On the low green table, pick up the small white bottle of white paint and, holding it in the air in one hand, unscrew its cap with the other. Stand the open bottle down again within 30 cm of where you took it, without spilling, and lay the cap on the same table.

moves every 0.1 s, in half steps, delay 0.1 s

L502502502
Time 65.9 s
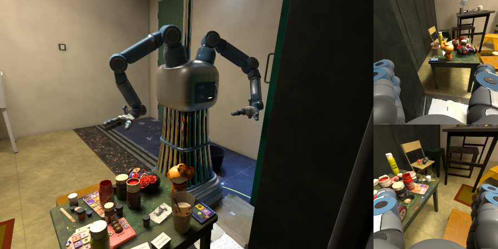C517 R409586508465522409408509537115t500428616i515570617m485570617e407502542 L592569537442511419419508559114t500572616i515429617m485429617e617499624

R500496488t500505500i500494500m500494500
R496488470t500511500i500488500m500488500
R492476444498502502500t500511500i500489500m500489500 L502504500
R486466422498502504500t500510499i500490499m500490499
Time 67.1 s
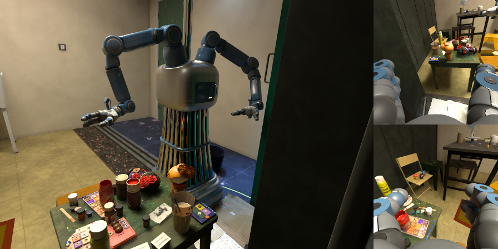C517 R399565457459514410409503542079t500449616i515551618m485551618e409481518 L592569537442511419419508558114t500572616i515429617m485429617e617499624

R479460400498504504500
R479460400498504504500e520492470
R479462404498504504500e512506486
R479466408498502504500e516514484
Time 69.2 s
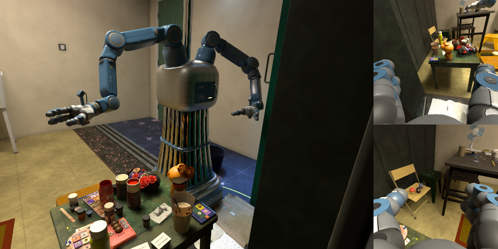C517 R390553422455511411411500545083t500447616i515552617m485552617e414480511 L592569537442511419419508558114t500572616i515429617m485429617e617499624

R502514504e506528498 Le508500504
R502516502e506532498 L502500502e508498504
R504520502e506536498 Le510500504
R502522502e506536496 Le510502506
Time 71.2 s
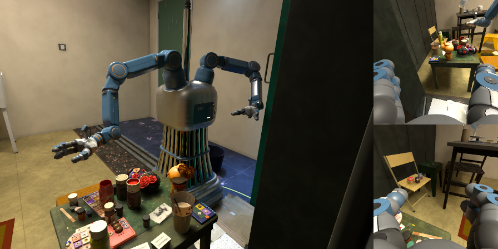C517 R390590422455510411411500545083t500447616i515552617m485552617e414518511 L592568537442511419419508558114t500572616i515429617m485429617e624507635

R502534502e506548498 Le502506504
R502534502e506548498 Le502506502
R502534504e504548498 Le502506502
R502536502e504550498 Le500506502
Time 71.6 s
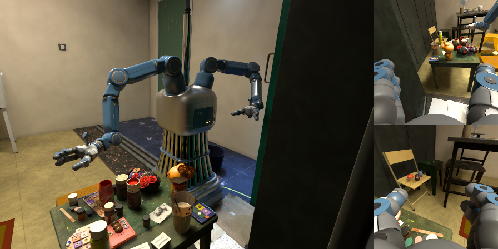C517 R390598422456511411411500545083t500447616i515552617m485552617e414526511 L592568537443511419419508558114t500572616i515429617m485429617e625508636

R502536502e504550498 Le500506502
R502536502e504550498 Le498506502
R500534502e504548498 Le498506502
R500530502e504544498 Le498506500
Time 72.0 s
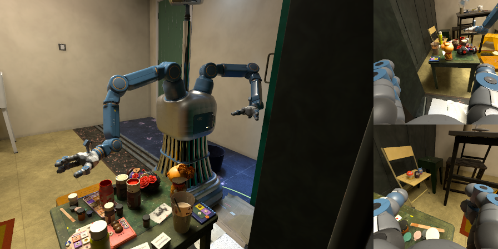C517 R390606422456511411411500545083t500447616i515552617m485552617e414534511 L592568537443511419419508558114t500572616i515429617m485429617e624510638

R502526502e504540498 Le498504500
R502526502e504540498 Le498504498
R502522502e506536498 L502504502e498504498
R502520502e506532498 Le498504496
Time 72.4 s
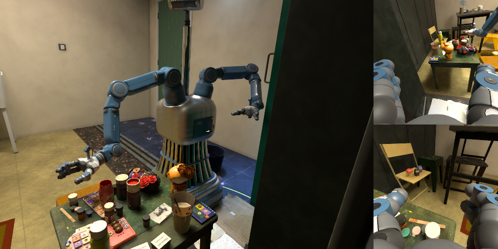C517 R390612422455511411411500545083t500447616i515552617m485552617e414540511 L592568537442511419419508558114t500572616i515429617m485429617e623511639

R502516502e506530498 Le498502496
R502514502e506528498
R502508502e506522498 L502504500e500500494
R502506502e506518496
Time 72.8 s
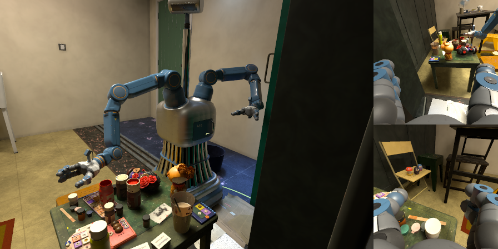C517 R390615422455511411411500545083t500447616i515552617m485552617e414542511 L592568537443511419419508558114t500572616i515429617m485429617e623512639

Re504516498
hold
hold
hold
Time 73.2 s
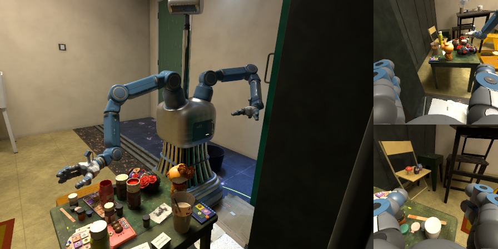C517 R390616422455511411411500545083t500447616i515552617m485552617e414543511 L592569537443511419419508558114t500572616i515429617m485429617e623512639

R502502502
R500514498
R498526494498500500500
R496538490
R496544486498500500500
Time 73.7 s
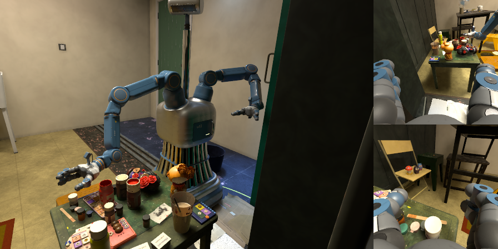C517 R390620421455510411411500545083t500447616i515552617m485552617e416549510 L592569537442511419419508558114t500572616i515429617m485429617e623512639

R494544480e542580496
R492542478498500502500e550584504
R492530480
R492518484
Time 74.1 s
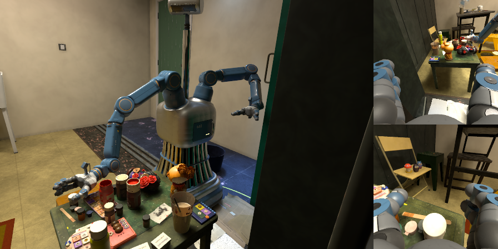C517 R388630416456508411410500545083t500447616i515552617m485552617e424563510 L592569537442511419419508558114t500572616i515429617m485429617e623512639

R494508484 L502502502
R496504490
R500498496
hold
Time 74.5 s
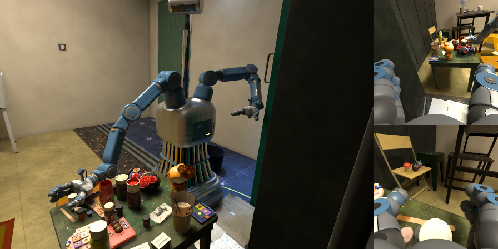C517 R386632412456508411410500545083t500447616i515552617m485552617e430568509 L592569537443511419419508558114t500572616i515429617m485429617e623512639

hold
hold
hold
Rt500510503i499497502m500497502
Rt500526505i499489505m500489505
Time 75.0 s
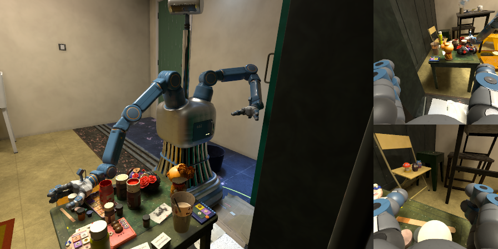C517 R386632411456508411411500545081t500448617i515552618m485552618e430568509 L592569537442511419419508558114t500572616i515429617m485429617e623512639

Rt500543501i498479507m500479507
Rt500552490i497475505m500475505
Rt500543486i498479502
Rt500529485i499486500
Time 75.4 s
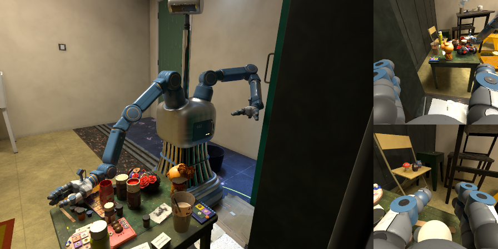C517 R386632411456508411411500545014t500496615i513532625m485532625e430568509 L592569537442511419419508558114t500572616i515429617m485429617e623512639

Rt500513492i500494500m500495500
Rt500503497i501477491m500481494
Rt500492504i503454456m500454458
Rt500483508i502466420m500464420
